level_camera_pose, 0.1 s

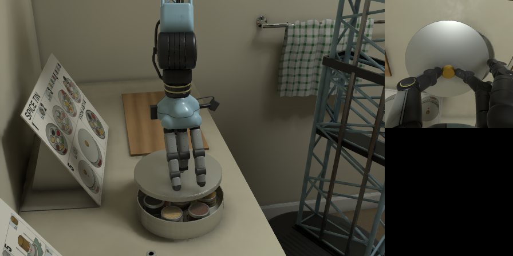R -24 592 932, 2 100 -5, 27 -5 -96, 28, tips 0 -28 175, 30 95 176, 0 23 177, -30 105 172. Camera 711, 1 47 88, 100 -2 0
R494648483502600495527495404028t500500500i500500500m500500500r500500500

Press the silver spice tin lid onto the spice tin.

R496649473501600496527495404013t500513495m500479492r500503498
